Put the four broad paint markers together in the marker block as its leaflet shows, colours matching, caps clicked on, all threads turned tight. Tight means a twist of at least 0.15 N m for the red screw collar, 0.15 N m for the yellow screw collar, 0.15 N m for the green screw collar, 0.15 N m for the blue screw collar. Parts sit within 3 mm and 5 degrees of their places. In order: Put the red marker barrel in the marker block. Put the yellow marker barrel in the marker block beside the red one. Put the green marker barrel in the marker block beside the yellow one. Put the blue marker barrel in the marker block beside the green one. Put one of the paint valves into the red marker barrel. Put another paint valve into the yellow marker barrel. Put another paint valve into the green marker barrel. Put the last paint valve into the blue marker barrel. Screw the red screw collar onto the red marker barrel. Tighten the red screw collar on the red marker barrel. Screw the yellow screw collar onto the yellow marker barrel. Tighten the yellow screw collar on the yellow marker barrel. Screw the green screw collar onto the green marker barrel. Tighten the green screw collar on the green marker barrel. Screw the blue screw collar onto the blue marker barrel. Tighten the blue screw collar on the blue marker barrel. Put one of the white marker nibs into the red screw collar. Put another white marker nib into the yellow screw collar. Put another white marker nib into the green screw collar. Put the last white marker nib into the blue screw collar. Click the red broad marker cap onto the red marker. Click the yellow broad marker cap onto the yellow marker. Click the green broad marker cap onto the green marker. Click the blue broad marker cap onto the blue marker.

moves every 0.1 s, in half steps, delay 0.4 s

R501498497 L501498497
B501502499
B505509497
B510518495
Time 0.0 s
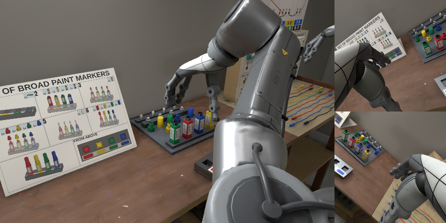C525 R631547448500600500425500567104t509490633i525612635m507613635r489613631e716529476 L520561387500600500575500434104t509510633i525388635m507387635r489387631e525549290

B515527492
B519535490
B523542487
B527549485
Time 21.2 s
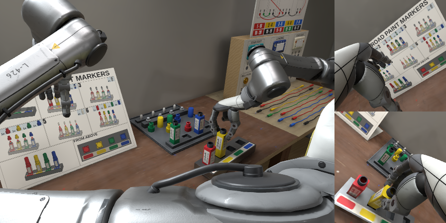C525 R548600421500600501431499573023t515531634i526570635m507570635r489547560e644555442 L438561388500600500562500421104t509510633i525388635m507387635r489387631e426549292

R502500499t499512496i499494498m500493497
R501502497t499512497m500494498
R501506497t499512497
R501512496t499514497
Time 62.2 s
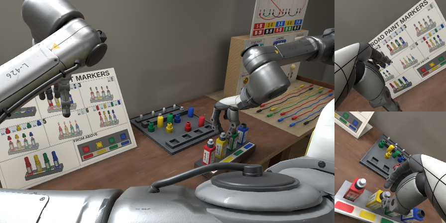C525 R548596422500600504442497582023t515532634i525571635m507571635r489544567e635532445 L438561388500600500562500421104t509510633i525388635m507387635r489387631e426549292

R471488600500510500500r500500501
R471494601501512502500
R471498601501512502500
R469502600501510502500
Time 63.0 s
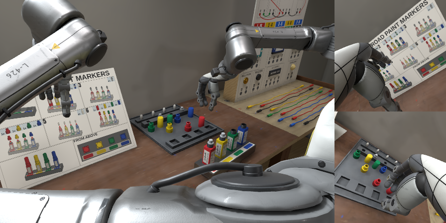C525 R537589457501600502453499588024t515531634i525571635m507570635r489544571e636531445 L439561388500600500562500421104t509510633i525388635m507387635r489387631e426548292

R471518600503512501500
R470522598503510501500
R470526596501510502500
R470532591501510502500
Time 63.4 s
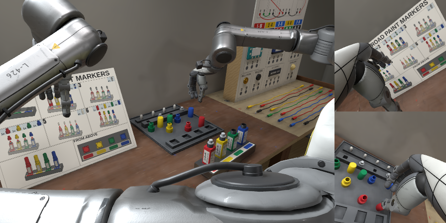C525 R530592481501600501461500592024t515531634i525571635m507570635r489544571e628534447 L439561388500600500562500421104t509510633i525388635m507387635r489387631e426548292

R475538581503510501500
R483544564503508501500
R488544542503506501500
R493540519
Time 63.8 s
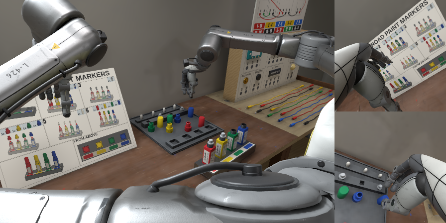C525 R524597499501600499466501594024t515531634i525571635m507570635r489544571e616539448 L439561388500600500562500421104t509510633i525388635m507387635r489387631e426548292

R499528503
hold
R501502496
hold
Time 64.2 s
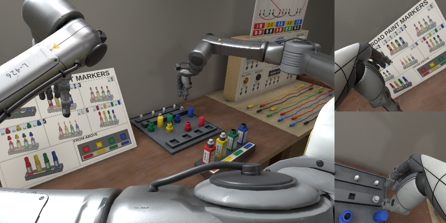C525 R521607509501600499471501596024t515531634i525571635m507570635r489544571e608545448 L438561388500600500562500421104t509510633i525388635m507387635r489387631e426548292

hold
R497514499t500503500i500497500m500497500
R497530497i500499500m500498500
R497540497t501508498i500497499m500496498r500500498
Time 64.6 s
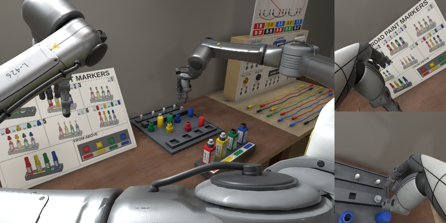C525 R521608509500600500470500596024t515531634i525571635m507570635r489544571e608546448 L439561388500600500562500421104t509510633i525388635m507387635r489387631e426548292

R501538497t500501500i500499500m500498500r500499500
R501530497t500503500i500497500m500496500r500500501
R501518497m500497501r500500501
R501508497t500503500i500496500m500496500
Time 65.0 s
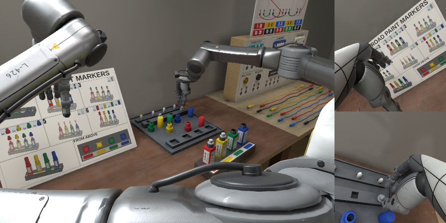C525 R520614509500600500470500596016t516536633i525568635m507567634r489544570e607548448 L438561388500600500562500421104t509510633i525388635m507387635r489387631e426548292

Rt500503500i500496500m500496500
R501500497t500503500m500495500
Rt500501500i500496500m501500500
Rt500498500i500496500m500500499
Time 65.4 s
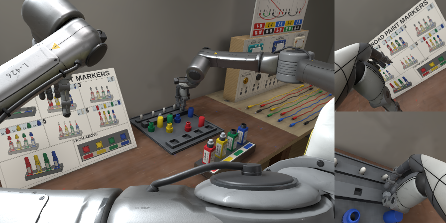C525 R520618509500600500470500596011t516537634i526565635m507563635r489543571e607551448 L439561388500600500562500421104t509510633i525388635m507387635r489387631e426548292

Ri500496500
Ri500496500
Ri500496500
Rt500501500i500499500
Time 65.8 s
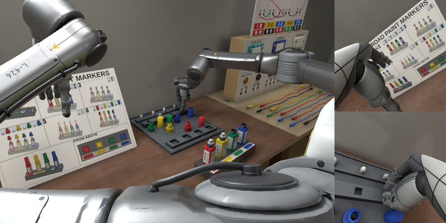C525 R520618509500600500470500596008t516538634i526561635m507563636r489543571e607551448 L439561388500600500562500421104t509510633i525388635m507387635r489387631e426548292

Rt501506499i499499499m500498499r500500499
Rt501511497i499497498m500496498r500500497
R501492497t501508498i499497499m500496499
R501472497t500506498r500500497
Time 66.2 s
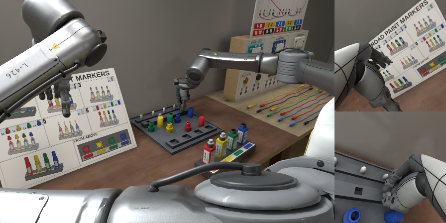C525 R520618509500600500470500596008t516536634i526558635m507563635r489543571e606551448 L438561388500600500562500421104t509510633i525388635m507387635r489387631e426548292

R504448492t500506498r500500497
R514428472t500507498r500500497
R526420450500498500500t500507498i499497499m500495498r500500497
R538428427500496500500t500507498r500501497
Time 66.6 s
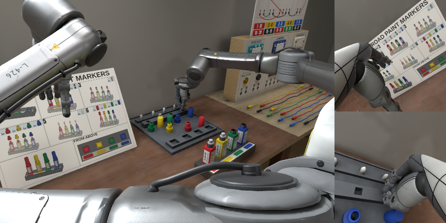C525 R520615509500600500471500596004t517539634i525557635m507563636r489544568e607550448 L438561388500600500562500421104t509510633i525388635m507387635r489387631e426548292

R545440410t500508497i499496498r500501497
R549452403497496499500t501509497m499494497r500501497
R549458398497496499500t501509497i499495498
R551462398497496499500t501509497r500501498
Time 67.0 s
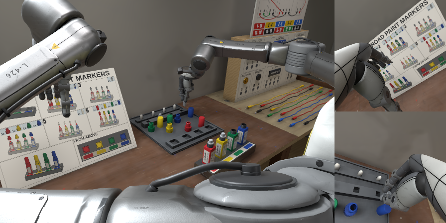C525 R526600498500600501469499595004t517540633i525557635m507563636r489544564e617541448 L439561388500600500562500421104t509510633i525388635m507387635r489387631e426548292

R551464396497496499500t500509498
R553468395
R553472395497496499500
R552476393497496497500t501509497m500493497r500501499
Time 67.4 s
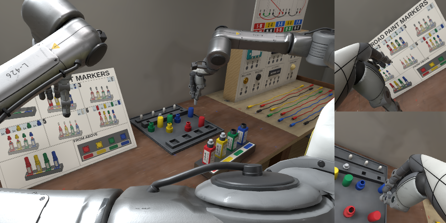C525 R536592477499600502467498594003t517540633i525556635m506563636r489545561e631534446 L439561388500600500562500421104t509510633i525388635m507387635r489387631e426548292

R552478393497496497500
R552482393497496499500
R551486398497496499500
R546494408
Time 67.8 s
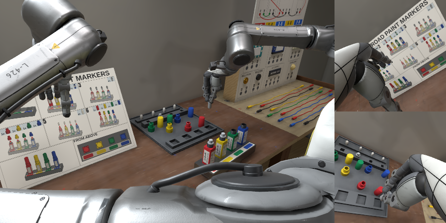C525 R546587459499600502465498593003t517541634i525556635m506563636r489546560e642528443 L439561388500600500562500421104t509510633i525388635m507387635r489387631e426548292

R536504423497496499500
R524518450
R512526473
R503518489
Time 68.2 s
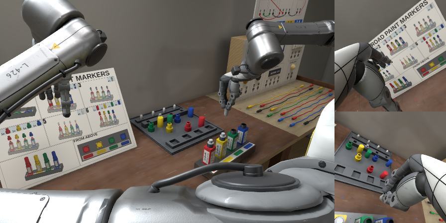C525 R557584436499600502462498593003t517541634i525557635m507563636r489546560e649524440 L439561388500600500562500421104t509510633i525388635m507387635r489387631e426548292

R501506496497500499500
hold
hold
R503504497506500500500
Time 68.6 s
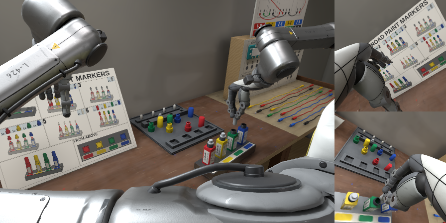C525 R559588432500600501461499592003t517541634i525557635m507563636r489546560e650525440 L439561388500600500562500421104t509510633i525388635m507387635r489387631e426549292

R503510497511500503500
R503512495
R501510497
R501508497
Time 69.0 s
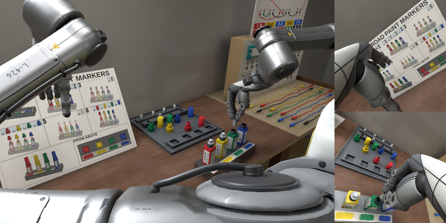C525 R560589432500600502461498592003t517541634i525557635m507563636r489546560e650526440 L439561388500600500562500421104t509510633i525388635m507387635r489387631e426548292

R501506497
R501508497
R501514497
R501518497e492506502
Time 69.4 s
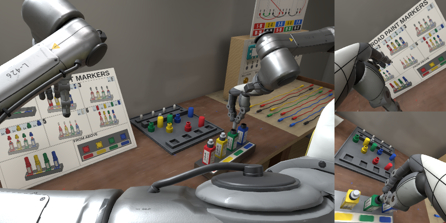C525 R560591432499600505461495592003t517541634i525557635m507563636r489546560e649527440 L439561388500600500562500421104t509510633i525388635m507387635r489387631e426549292

R499516498
R499514498
R501516497
R501518497
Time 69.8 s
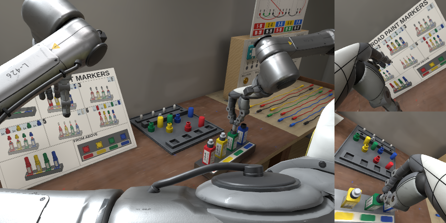C525 R560595431499600505461495592003t517541634i525557635m507563636r489546560e649528441 L439561388500600500562500421104t509510633i525388635m507387635r489387631e426549292

R502516499
hold
R501504497
hold
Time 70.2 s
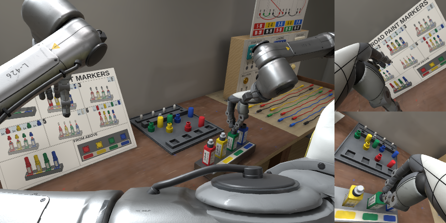C525 R560598431499600505461495592003t517541634i525557635m507563636r489546560e648530441 L439561388500600500562500421104t509510633i525388635m507387635r489387631e426549292

R503502497500500500500
hold
Rt501507498i499497499m500495498
R501502497t500502499i500499499m500498499
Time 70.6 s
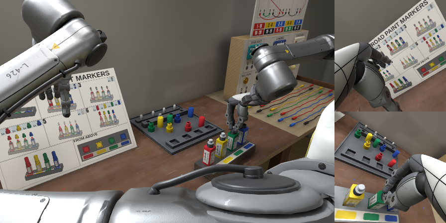C525 R559599432499600505461494592003t517541634i525556635m507563636r489546560e648531441 L439561388500600500562500421104t509510633i525388635m507387635r489387631e426549292

Rt500499500i500501500m500501500
R502500499500498500500
Rt500499500i500501500m500501500
R501500497500496500500t500499500i500502500m500502500
